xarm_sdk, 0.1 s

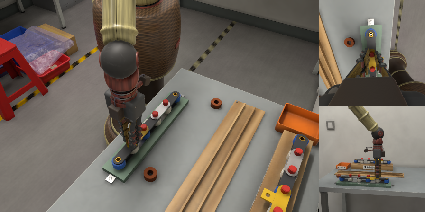R 267 -617 857, 0 0 -100, -98 19 0, 17. Base. Camera 531 -1027 1481, -27 64 -72, 93 37 -1
arm.set_servo_cartesian([267.2, -617.1, 857.3, 179.9, -0.2, -100.9])
arm.set_gripper_position(110)
base.move(0.0, 0.0, 0.0)

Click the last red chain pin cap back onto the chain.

arm.set_servo_cartesian([267.3, -616.3, 847.2, 179.9, -0.2, -101.0])
arm.set_gripper_position(53)
